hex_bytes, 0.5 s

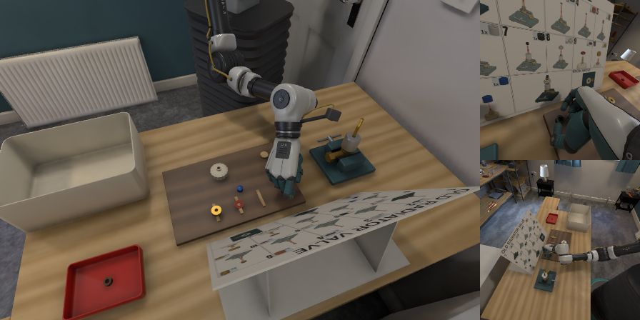R 138 546 332, 30 94 -18, -44 -3 -90, 15, tips 17 26 106, 17 68 107, 6 43 74, -10 40 66, -21 39 59. Base. Camera 584, -1 79 61, 100 1 0

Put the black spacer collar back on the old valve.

78683E8DF7F47FE83AD91800800800800800800800800800800800800800800800800800800
